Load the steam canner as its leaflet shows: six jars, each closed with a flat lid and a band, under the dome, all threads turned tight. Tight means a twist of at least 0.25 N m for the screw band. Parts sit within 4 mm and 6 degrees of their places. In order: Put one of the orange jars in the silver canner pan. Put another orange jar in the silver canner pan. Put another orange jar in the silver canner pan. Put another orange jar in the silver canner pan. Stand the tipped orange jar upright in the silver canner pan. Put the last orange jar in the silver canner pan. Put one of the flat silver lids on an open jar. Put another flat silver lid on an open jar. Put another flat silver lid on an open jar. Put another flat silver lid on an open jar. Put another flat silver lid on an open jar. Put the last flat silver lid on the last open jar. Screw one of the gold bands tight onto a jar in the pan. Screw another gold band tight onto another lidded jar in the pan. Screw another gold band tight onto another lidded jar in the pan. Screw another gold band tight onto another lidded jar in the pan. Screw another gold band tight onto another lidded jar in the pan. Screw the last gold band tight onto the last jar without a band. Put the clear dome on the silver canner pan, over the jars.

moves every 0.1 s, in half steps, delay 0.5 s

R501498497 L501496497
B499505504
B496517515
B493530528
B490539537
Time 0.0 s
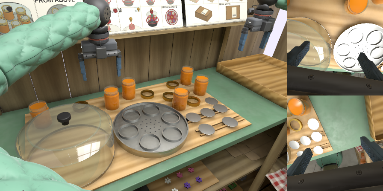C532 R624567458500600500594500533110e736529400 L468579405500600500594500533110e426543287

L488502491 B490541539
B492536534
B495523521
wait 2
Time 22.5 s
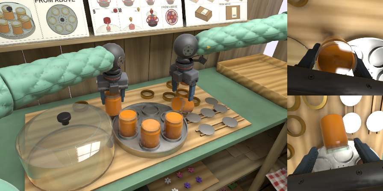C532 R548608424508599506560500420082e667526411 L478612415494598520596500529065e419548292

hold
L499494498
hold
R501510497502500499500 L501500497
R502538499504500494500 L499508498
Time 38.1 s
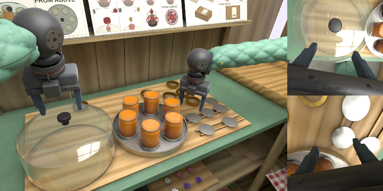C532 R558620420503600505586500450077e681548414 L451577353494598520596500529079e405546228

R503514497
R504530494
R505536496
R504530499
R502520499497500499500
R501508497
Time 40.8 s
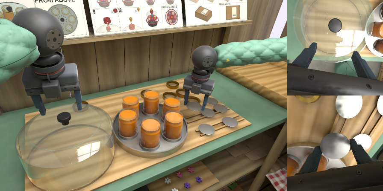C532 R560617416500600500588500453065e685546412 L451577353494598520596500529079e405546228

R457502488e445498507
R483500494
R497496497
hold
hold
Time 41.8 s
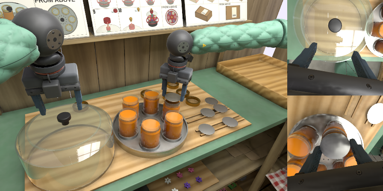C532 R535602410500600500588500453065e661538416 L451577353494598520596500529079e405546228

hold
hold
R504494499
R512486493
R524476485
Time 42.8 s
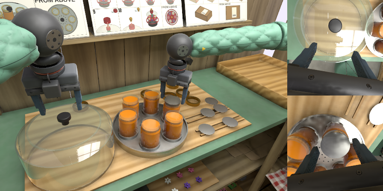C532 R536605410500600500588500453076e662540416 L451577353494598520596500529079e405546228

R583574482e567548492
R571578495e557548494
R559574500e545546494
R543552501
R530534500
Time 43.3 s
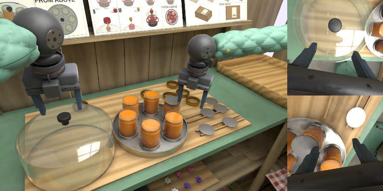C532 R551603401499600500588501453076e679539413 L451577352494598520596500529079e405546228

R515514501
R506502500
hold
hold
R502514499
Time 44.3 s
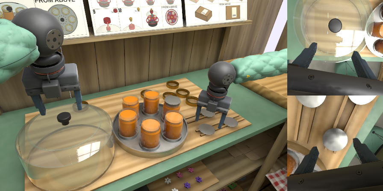C532 R571624398500600500588500453079e696551409 L451577353494598520596500529079e405546228

hold
hold
hold
hold
hold
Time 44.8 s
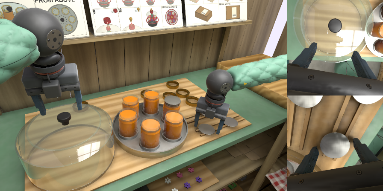C532 R571632398500600500588500453079e695555410 L451577353494598520596500529079e405546228

R502494499
R499478498e490490502
R494458496e485478501
R478430493e474466503
R462410488e458458507
R443402483e434452511
R428406477e420450514
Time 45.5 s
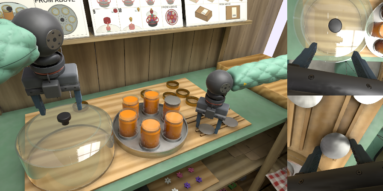C532 R571632398500600500588500453065e695555411 L451577353494598520596500529079e405546228

R413420472e402456517
R405440469e393462516
R405466467e388474515
R412484468e394486513
R435500475e421498510
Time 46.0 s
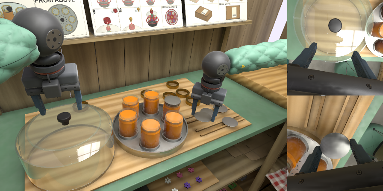C532 R562612395500600500588500453065e688545411 L451577353494598520596500529079e405546228

R458502484
R482500492
R494498496
hold
hold
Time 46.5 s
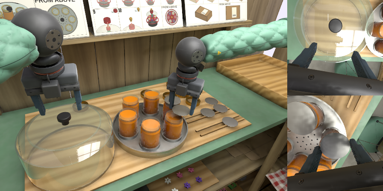C532 R538602388501600500588500453065e663535414 L451577353494598520596500529079e405546228

R502506499
R504514499
R504514499
R504506499500500500511
hold
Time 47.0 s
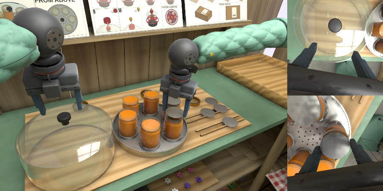C532 R534603386500600500588500453065e656535415 L451577353494598520596500529079e405546228

hold
R502498499
R504496501
R512486504
R528476511
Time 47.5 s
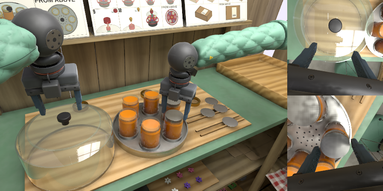C532 R534605386500600500588500453076e656536416 L451577353494598520596500529079e405546228

R557476528
R584486544e586514492
R598506558e598524489
R599522568500500500503e602534488
R595538574e593544487
R589546574e584546486
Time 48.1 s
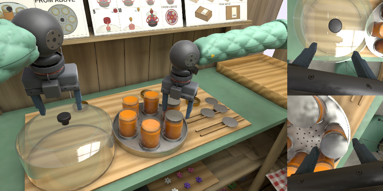C532 R536603387500600500588500453076e659536415 L451577353494598520596500529079e405546228

R582552579e574546486
R575556577e559544487
R567556573e549544488
R560550570e539538490
R540536551e519524495
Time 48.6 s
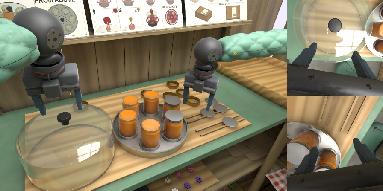C532 R559606402500600500588500453079e684542412 L451577353494598520596500529079e405546228

R528524535e510518498
R512508515
hold
hold
hold
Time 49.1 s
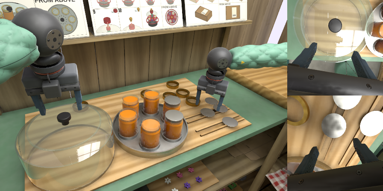C532 R576619420500600499588500453079e702552407 L451577353494598520596500529079e405546228

hold
hold
hold
R499498498
hold
hold
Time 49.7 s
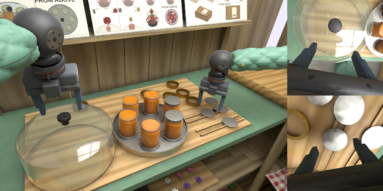C532 R580624426500600500588500453079e705554406 L451577353494598520596500529079e405546228

hold
R504514499
R504532501
R504536501
R502530499
R501518497
R501508497500500500483
hold
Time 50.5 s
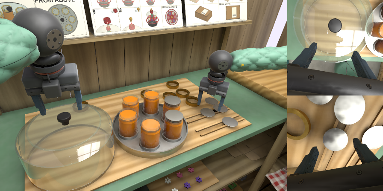C532 R580625426500600500588500453079e704554406 L451577353494598520596500529079e405546228

hold
R502498499
hold
hold
R500494500
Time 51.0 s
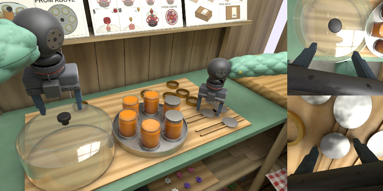C532 R580632426500600500588500453078e704558407 L451577353494598520596500529079e405546228

R494478500
R484460502e477482508
R454440508e451470518
R424426513e419464528
R399420514e399462533
R387426512e384464532
R381430507e376466528
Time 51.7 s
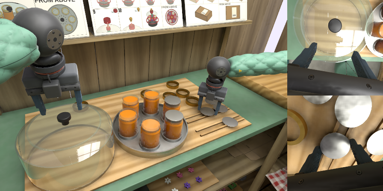C532 R579630427500600500588500453065e704557407 L451577353494598520596500529079e405546228

R382440503e374470523
R376450494e373476519
R376462486e369482514
R381476478e374492510
R389486470e382498505
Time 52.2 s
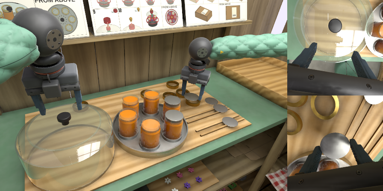C532 R560614430500600499588499453065e684547413 L451577353494598520596500529079e405546228

R416494469e407502502
R449500476e441506500
R478498487
R496498495501500502500
hold
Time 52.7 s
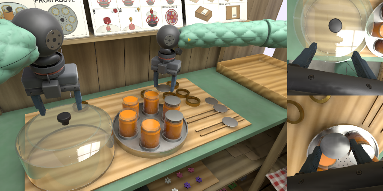C532 R525602428501600499588499453065e654540417 L451577353494598520596500529079e405546228

R502498499
R501500497
R502508499
R504516501
R505514502
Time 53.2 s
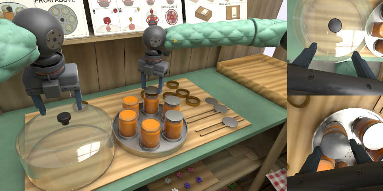C532 R515602424500600500588500453065e641539417 L451577353494598520596500529079e405546228

R504506501500500500511
hold
hold
hold
R506496498
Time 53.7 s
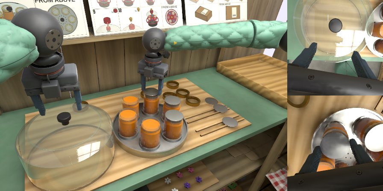C532 R515605424500600500588500453065e641540417 L451577353494598520596500529079e405546228

R520488497
R540480494
R575482490
R610492485e593504498
R630504482e617510493
R634512481e617516489
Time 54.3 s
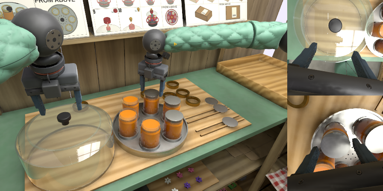C532 R515606424500600500588500453076e641541417 L451577353494598520596500529079e405546228

R633522479e618524484
R635526478500500500503e622530479
R634534476e620534473
R628536478e614536469
R627542479e610540464
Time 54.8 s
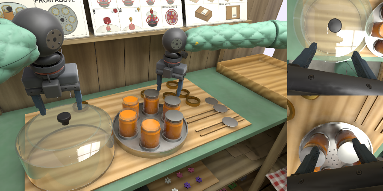C532 R535604421500600500588500453076e662540416 L451577353494598520596500529079e405546228

R627546481e610544458
R623548481e606544453
R611542483e591540452
R582532487
R554520491
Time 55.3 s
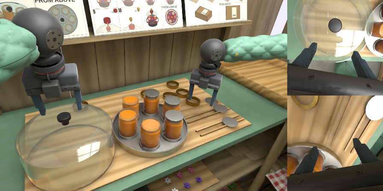C532 R569611415499600501588501453079e695547409 L451577352494598520596500529079e405546228

R526508495
R509502497
hold
hold
R500514500499500498500
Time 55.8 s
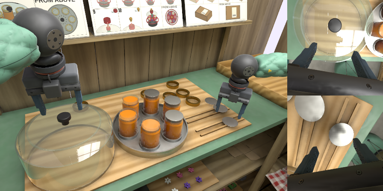C532 R596622411499600500588501453079e722557396 L451577353494598520596500529079e405547228

R500530500
R500536500
R502530499
R501518497
R501508497500500500483
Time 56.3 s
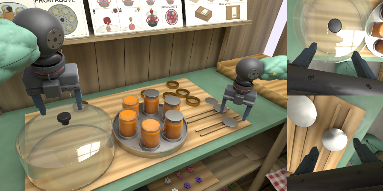C532 R601624410500600500588501453079e726558394 L451577353494598520596500529079e405546228

hold
hold
hold
hold
hold
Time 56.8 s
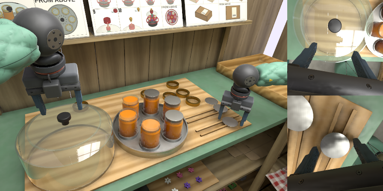C532 R600632411501600500588499453079e725561395 L451577353494598520596500529079e405546228

R499492498
R494478496
R482462492e481480513
R456444480e452464526
R427428469
R405424460
R394424456e391450551
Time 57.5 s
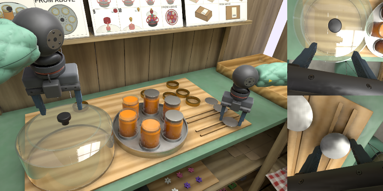C532 R600632411501600500588499453065e724561395 L451577353494598520596500529079e405546228

R391436453e383448547
R386442450e375450544
R381450448e368456540
R381458450e367464534
R379468449e361466528
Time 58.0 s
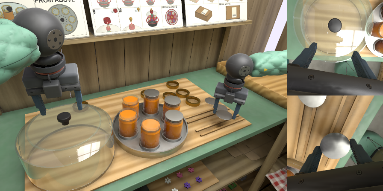C532 R586618405501600500588499453065e712552402 L451577353494598520596500529079e405547228

R378476447e356472521
R376484447e354480515
R381492450e360488509
R387498452e367494504
R396502455e376500499
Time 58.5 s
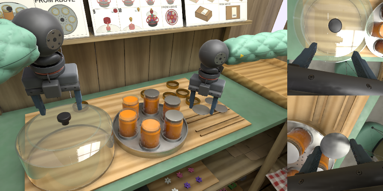C532 R557604393501600500588499453065e681539412 L451577353494598520596500529079e405546228

R422504467e405506496
R449504478e437508497
R477500489
hold
hold
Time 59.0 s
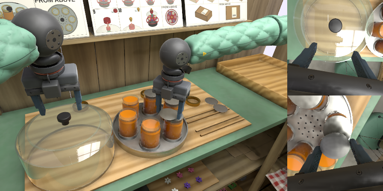C532 R525601380501600500588499453065e645532415 L451577353494598520596500529079e405546228

hold
hold
hold
hold
hold
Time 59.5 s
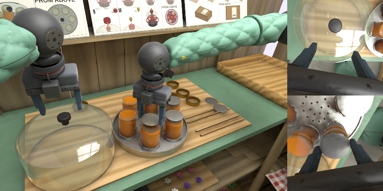C532 R512602375501600500588499453065e631532414 L451577353494598520596500529079e405546228

hold
R506508500501500502500
R506516500
R506516498
R504506499501500502511
hold
R502498499
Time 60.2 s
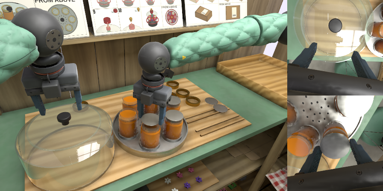C532 R512602375501600500588499453065e631532414 L451577353494598520596500529079e405546228

hold
R504496501
R516486503
R533476509
R564476523
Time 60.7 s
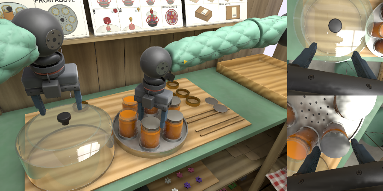C532 R513605375499600500588501453070e632533415 L451577353494598520596500529079e405546228

R592482536e591506505
R612490549e614512503
R615498554e617520500
R613506559e616530496
R607512561e612530491
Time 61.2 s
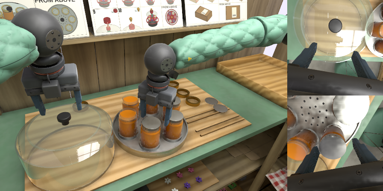C532 R516603376499600500588501453076e636533415 L451577353494598520596500529079e405546228

R607518565499500498500e610536487
R603520567499500498503e605540485
R603526573e604544481
R599530572e596540478
R598534575e591542475
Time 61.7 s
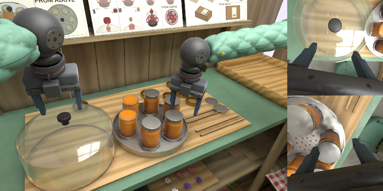C532 R545603390499600500588501453076e666536414 L451577353494598520596500529079e405546228

R594536576e582544474
R589538580e569540475
R585542582e561536475
R579540577e549530478
R568536569
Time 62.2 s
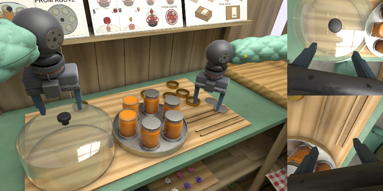C532 R568609406499600500588501453079e695545409 L451577353494598520596500529079e405546228

R552530554
R535518536
R517506517
hold
hold
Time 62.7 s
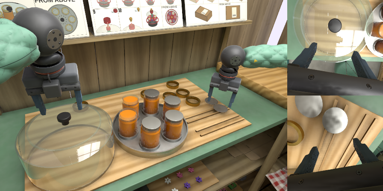C532 R593620428499600500588500453079e714554401 L451577353494598520596500529079e405546228

hold
R499498498
R499498498
R497498497
hold
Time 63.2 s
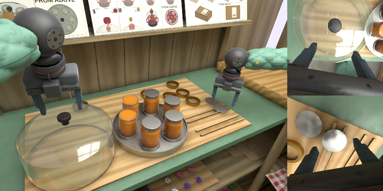C532 R599624435500600500588500453079e720558398 L451577353494598520596500529079e405546228

hold
hold
R502514499
R500530500
R500536500
R502530499
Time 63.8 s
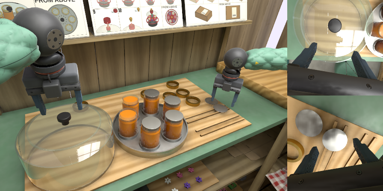C532 R598624435500600500588500453079e719558398 L451577353494598520596500529079e405546228

R501518497
R501508497500500500483
hold
hold
hold
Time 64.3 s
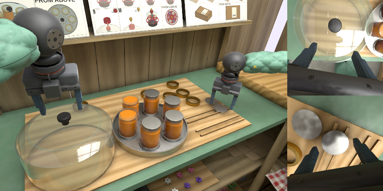C532 R598629435500600500588500453079e719560399 L451577353494598520596500529079e405546228

hold
hold
R499494498
R493478498e484486508
R483460500
